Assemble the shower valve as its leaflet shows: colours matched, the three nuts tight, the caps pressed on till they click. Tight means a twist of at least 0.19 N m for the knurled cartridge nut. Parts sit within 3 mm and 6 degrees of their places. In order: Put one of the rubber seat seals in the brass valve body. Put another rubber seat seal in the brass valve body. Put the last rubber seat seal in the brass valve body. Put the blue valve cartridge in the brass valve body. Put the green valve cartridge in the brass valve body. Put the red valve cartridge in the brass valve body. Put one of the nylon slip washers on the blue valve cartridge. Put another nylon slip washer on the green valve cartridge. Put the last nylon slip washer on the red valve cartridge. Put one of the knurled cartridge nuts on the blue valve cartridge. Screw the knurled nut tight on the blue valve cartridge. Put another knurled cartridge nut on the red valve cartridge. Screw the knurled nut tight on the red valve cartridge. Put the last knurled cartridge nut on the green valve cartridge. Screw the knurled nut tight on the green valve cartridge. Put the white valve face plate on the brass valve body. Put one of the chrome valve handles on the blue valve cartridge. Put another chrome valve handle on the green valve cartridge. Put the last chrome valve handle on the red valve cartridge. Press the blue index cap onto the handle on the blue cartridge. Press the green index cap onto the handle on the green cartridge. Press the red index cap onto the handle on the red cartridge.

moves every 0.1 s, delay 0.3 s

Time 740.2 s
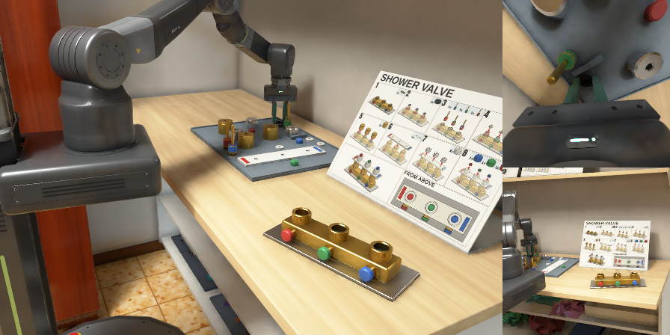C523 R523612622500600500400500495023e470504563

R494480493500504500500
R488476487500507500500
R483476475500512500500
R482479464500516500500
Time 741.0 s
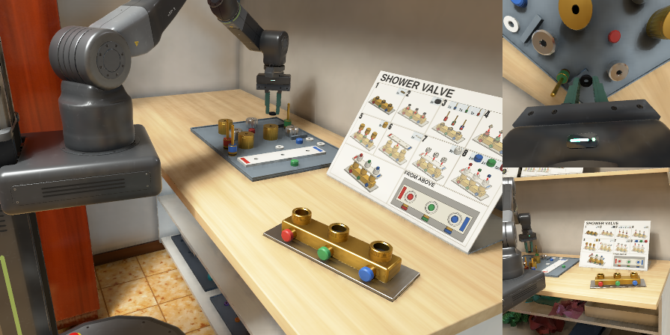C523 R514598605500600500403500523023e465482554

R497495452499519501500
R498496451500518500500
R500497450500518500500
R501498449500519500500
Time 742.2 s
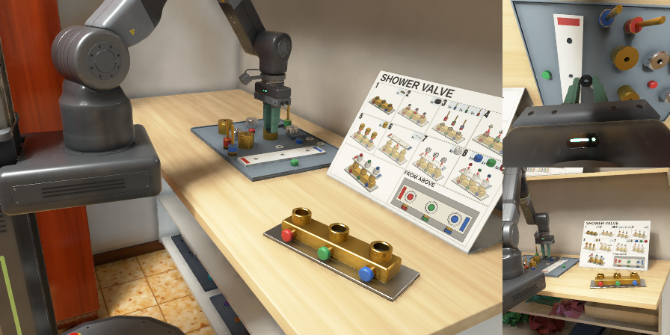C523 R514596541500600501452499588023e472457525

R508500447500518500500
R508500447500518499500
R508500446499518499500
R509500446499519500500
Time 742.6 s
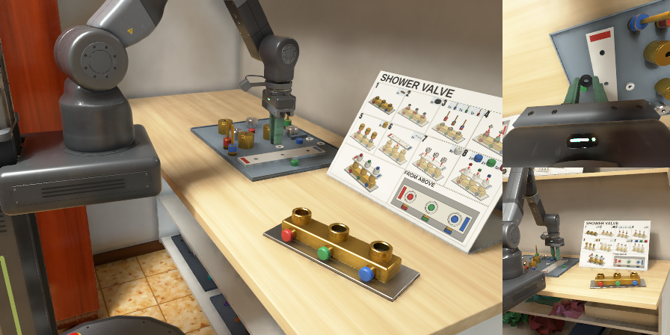C523 R517596521499600501475499597023e477454513

R509500446499519500500
R508500446500518500500
R508500447500518500500
R509499447499518500500
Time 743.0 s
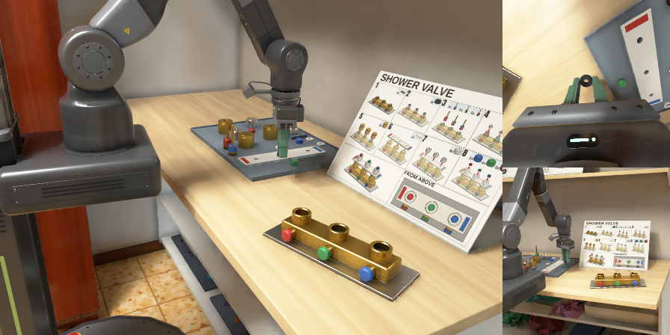C523 R520597498500600500503500600023e483453500

R509498447499518500500
R508498447499519500500
R507497447499519500500
R506497447499518500500
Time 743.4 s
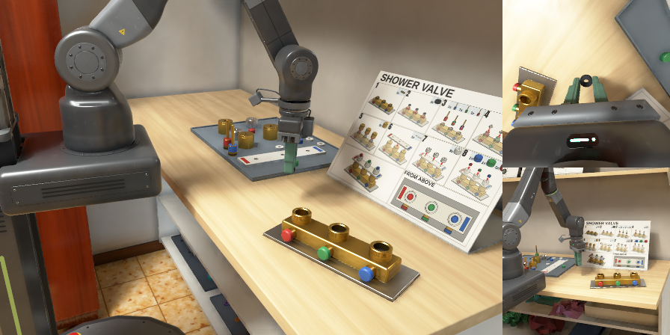C523 R524596471500600501533499594023e487453485

R505496448500518499500
R503495451500518500500
R501495460499515500500
R500496471499511500500
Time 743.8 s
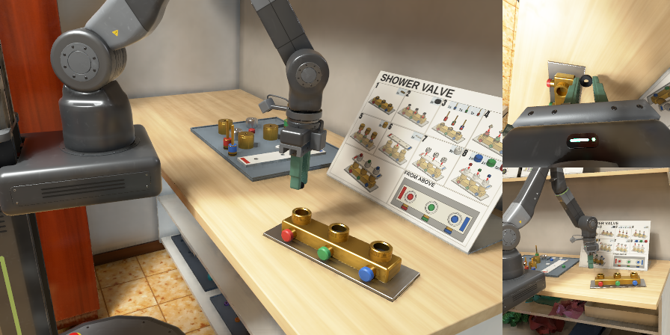C523 R526595451500600501555499584023e489454469

R499498485
R499499495
hold
hold
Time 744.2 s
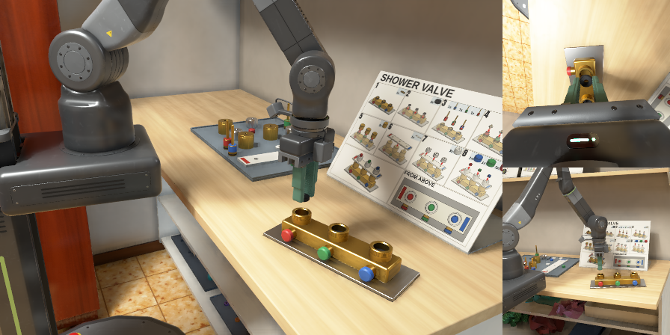C523 R526594438500600501568500573023e488454461

R499499501500501500500
hold
R498504502
R498513503
R498518503
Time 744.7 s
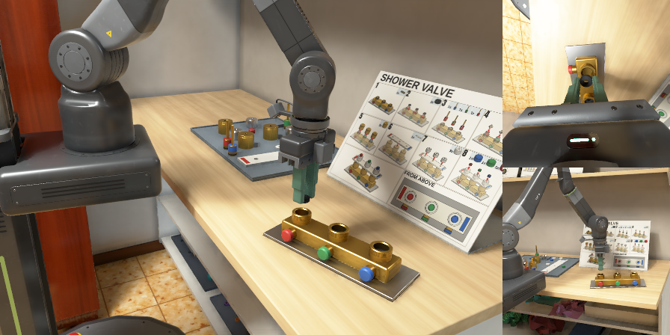C523 R526594438500600500569500573023e488454461

R499515502
R499509501
R499504501500500499500
hold
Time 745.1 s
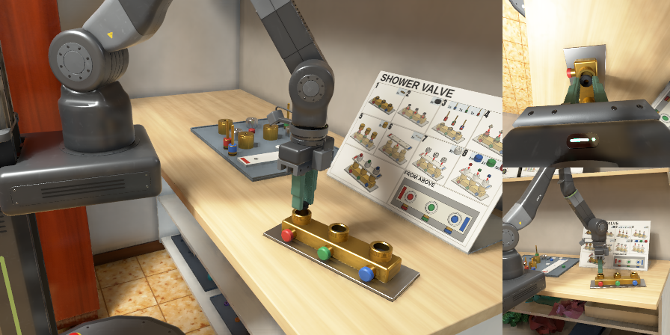C523 R526600439499600500568500573023e493458461

hold
R498500500499500500515
R498499501499500500511
hold
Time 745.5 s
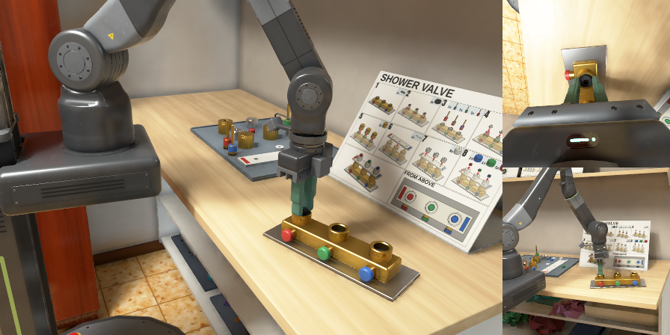C523 R526601439500600500568500573023e493458461

hold
hold
hold
hold
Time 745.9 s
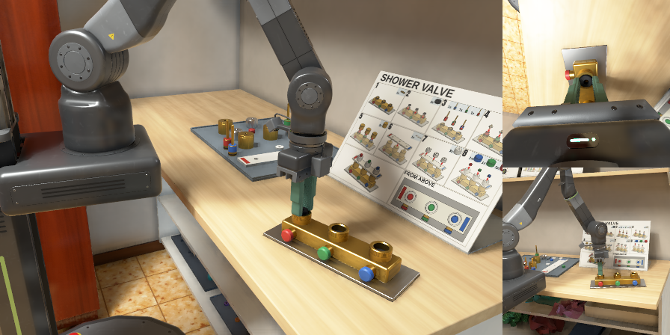C523 R526601439500600499569500573034e493458461

hold
hold
R499499501
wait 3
R495492509
R491485519500500500503
R486485533
R482490543
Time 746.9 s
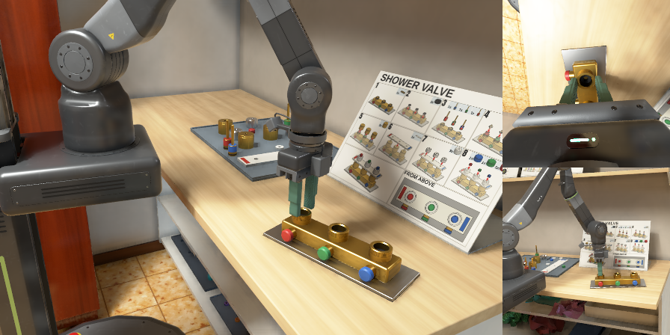C523 R525601439500600500569500573034e492457462

R481493549
R480494550
R480494550
R480493549
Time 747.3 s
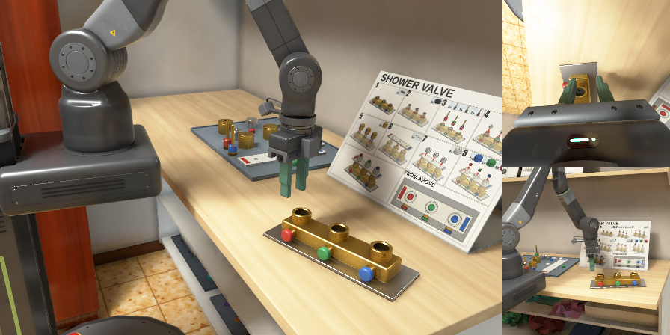C523 R519595457500600499568500573037e486451474

R480493549
R480494550
R480494550
R480494549
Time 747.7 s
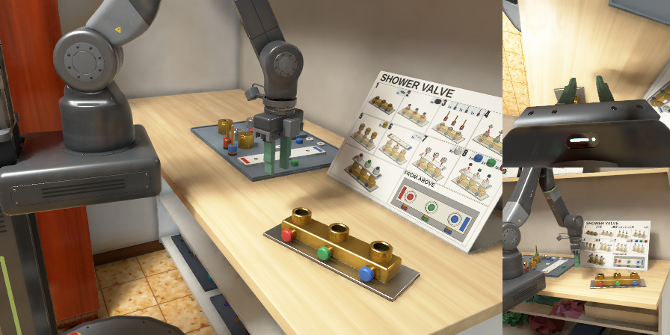C523 R512593476500600499568501573037e479447489

R480493549
R480493549501499500500
R480493549
R480494549
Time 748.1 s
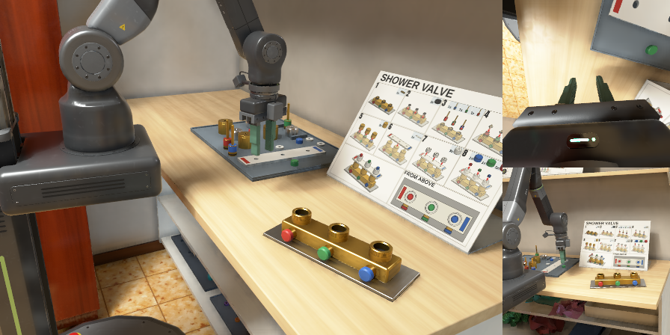C523 R504590501500600499568501573037e470445502

R479494549
R479494549
R479495549
R480498547
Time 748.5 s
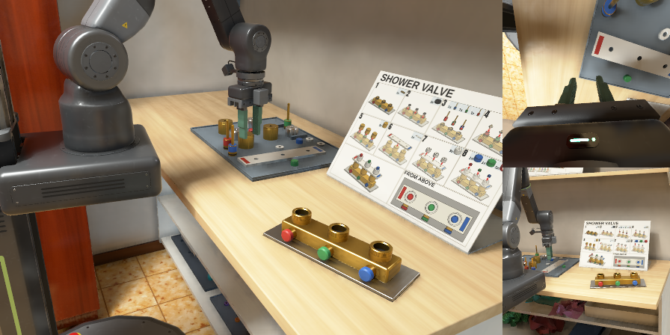C523 R497588519501600499568500574037e460444513

R484501538
R488504527
R494503514
R498501504
